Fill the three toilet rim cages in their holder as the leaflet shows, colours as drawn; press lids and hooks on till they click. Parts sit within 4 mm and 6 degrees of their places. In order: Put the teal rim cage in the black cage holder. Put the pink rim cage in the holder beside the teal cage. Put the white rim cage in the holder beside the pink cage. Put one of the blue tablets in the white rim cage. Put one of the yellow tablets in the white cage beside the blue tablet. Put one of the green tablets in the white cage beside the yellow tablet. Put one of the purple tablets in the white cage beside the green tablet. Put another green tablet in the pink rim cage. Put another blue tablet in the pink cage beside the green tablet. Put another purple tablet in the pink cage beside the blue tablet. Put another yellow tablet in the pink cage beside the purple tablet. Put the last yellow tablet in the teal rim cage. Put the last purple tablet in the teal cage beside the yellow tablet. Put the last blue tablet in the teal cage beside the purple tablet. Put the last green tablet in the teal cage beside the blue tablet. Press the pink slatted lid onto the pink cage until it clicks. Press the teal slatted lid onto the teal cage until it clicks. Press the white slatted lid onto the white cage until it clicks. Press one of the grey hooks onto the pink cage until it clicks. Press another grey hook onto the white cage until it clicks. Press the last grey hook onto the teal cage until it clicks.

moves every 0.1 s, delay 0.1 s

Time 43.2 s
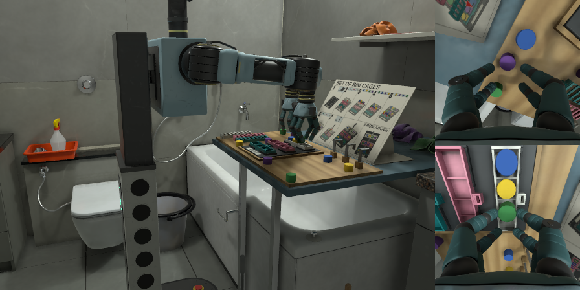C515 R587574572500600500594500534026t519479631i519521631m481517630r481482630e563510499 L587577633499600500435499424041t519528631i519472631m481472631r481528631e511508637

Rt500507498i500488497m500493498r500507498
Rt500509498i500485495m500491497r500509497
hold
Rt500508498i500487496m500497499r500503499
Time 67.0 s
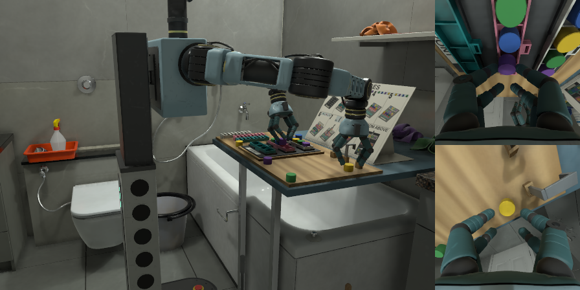C515 R608577509500600500598500482040t519472631i519528631m481528631r481473631e557510453 L567572565514591460594500534025t519519631i519478631m481487629r481512629e508503641

Lt500497499i500506498m500496501r500504501
Lt500498500i500505499
R498503500 L500500501i500504499m500496501r500504501
R498508501e502500504 L501500501t500498500i500503499m500497501r500503501
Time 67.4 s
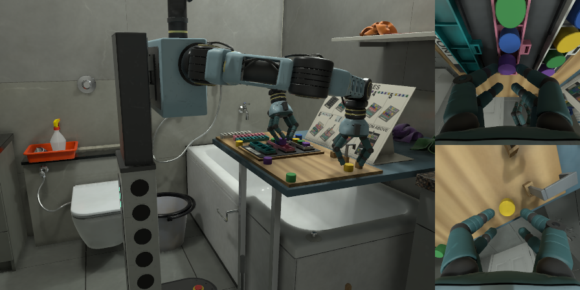C515 R608577509500600500598500482040t519472631i519528631m481528631r481473631e557510453 L567572565514591460594500533026t519520631i519478631m481485629r481515629e508503641

R498512501t500505500i500494500m500496500r500504500 L501502502
R499512501 L500505501
R499509501t500505500i500494500m500496500r500504500 L499507501m500498500r500502500
R499504501500499500500t500505500i500495500m500496500r500504500 L499508501i500503499
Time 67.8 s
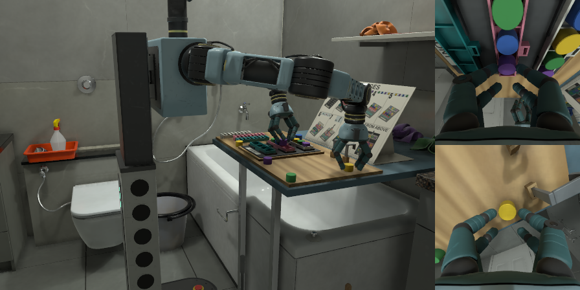C515 R608581509500600500598500482032t519476631i519524631m481525631r481475631e557510454 L568573566514591460594500533026t519520632i519478631m481482630r481517630e508504641

R498499500m500496500r500504500 L499507501t500499500i500501500m500499500r500501500
R498494500t500504499i500493498m500495499r500506499 L499505500t500501500i500501500m500501500r500499500
R499488500t500512495i500480492m500483494r500517494 Lt500502500i500498500m500499500r500501500
R499481500t500518492i500471486m500474488r500525488 L498501500t500504500i500496500m500496500r500504500
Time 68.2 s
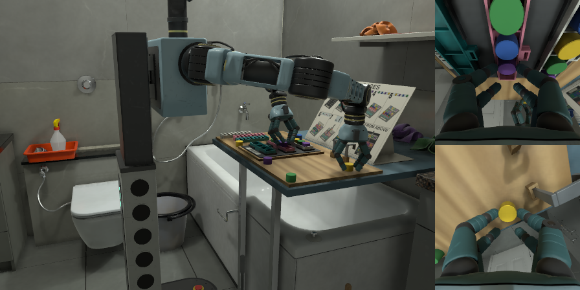C515 R608581509500600500598500483026t519479631i519521631m481520630r481481630e557510454 L568575566514591460594500533028t519521632i519477631m481481630r481518630e509505641

R496476504500499500500t500515494i500476489m500482492r500518492 L497497501t500508500i500492500m500492501r500509501
R491475510500498500500t500511496i500480492m500495498r500505498 L494492503t500506500i500495500m500492501
R484479519500494500500t500509497i500483494m500502501r500498501 L487485507i500498500
R475487530500491500500t500507498i500486495m500504502r500496502 L478480512t500501499r500503500
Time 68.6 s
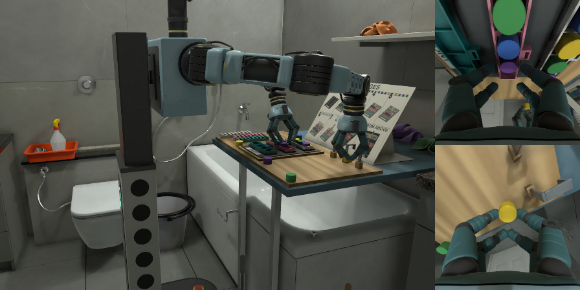C515 R607574511500600500599500484023t519480630i519520631m481506625r481494625e557508453 L567574566514591460594500533041t519528632i519471631m481474631r481525631e508504641

R467493540500488500500t500506498i500487496m500505502r500496502 L466482518r500502500
R461497548500486500500i500488496r500496502 L454492524
R459498551500484501500t500506499i500489497 L444501529m500499500
R457498552500484501500 L438507532
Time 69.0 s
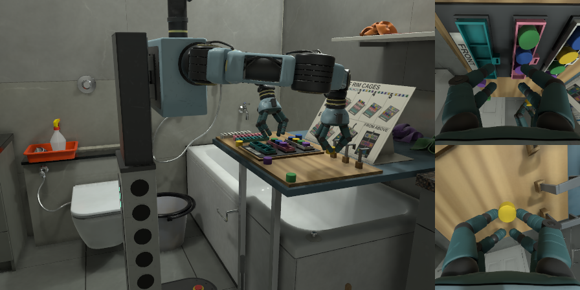C515 R596571524500600500600500499024t519480630i519520631m481511627r481490627e559507457 L555569573515591460594499534041t519528631i519472631m481473631r481527631e500501649

R457498551500484500500t500508498i500487496m500499500r500501500 L437508532e443502530
R457498551500484500500i500488496m500499500r500501500e510499536 L440508530500500501500e441502526
R459499549501484500500t500507498i500489496m500501500r500499500 L449507524e447503519
R463499546501485500500t500506499i500490497m500502501 L461507518e460504511
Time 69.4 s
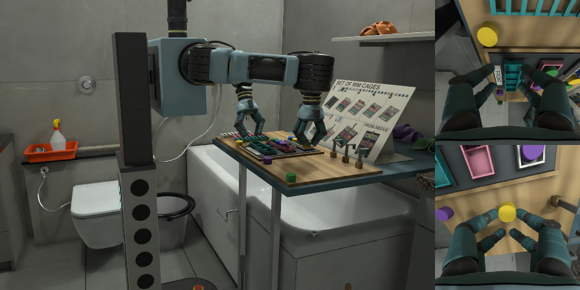C515 R584571540500600499599500516024t519480631i519520631m481511627r481489628e562508467 L537572583515591460594499534041t519529631i519472631m481472631r481528631e481502660

R469501538501488500500t500505499i500491497m500503501r500497501 L475507511
R477503527500491501500m500503501 L488506505
R485505516500494501500r500497501 L495504501
R492506507i500492498 L499503499
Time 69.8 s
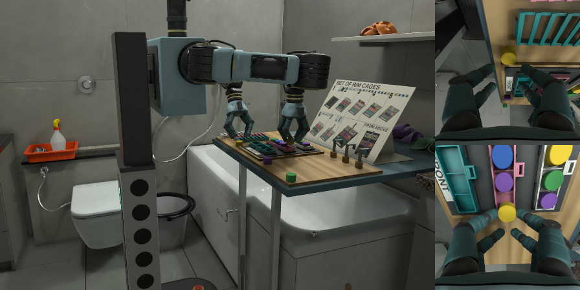C515 R572572556500600499595500532025t519479631i519520631m481513628r481487628e564508479 L527574588514591460594500534041t519529631i519472631m481472631r481528631e469503663

R496505502501499500500r500499500
R498504500t500506498i500491497m500499500r500501500
R499503499i500490497
Rt500509497i500487496m500497499r500504499
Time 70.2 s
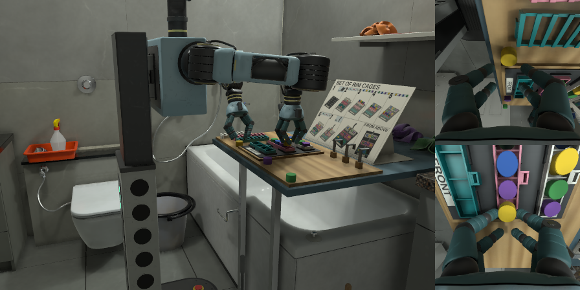C515 R571573557500600500594500533025t519479631i519520631m481514628r481486629e564509481 L527575588514591460594500534041t519529631i519472631m481472631r481528631e469503663

Rt500508498
hold
Ri500488496m500499500r500501500
Rt500507499i500489497m500501501r500499501
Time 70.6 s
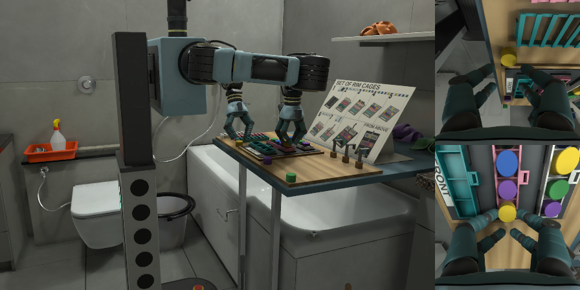C515 R571574557500600500594500533024t519480631i519520631m481512628r481489628e564509481 L527575588514591460594500534041t519529631i519472631m481472631r481528631e469503663

Rt500506499i500490497m500502501r500497501
Rt500505499i500491498m500503501r500496501
Rt500504498i500493498m500504501r500495501
R500499498t500503499i500494499m500505502r500495501
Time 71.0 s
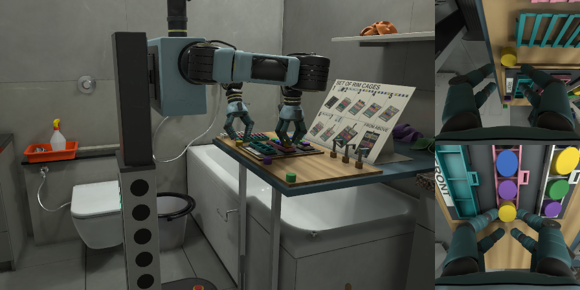C515 R571574557500600500594500533025t519480631i519520631m481513628r481487629e564509481 L527575588514591460594500534041t519529631i519472631m481472631r481528631e469503663

Ri500495499m500505502
Rt500505499i500492498m500501500r500500501
Rt500507498i500489496m500496498r500504499
Ri500488496m500495498
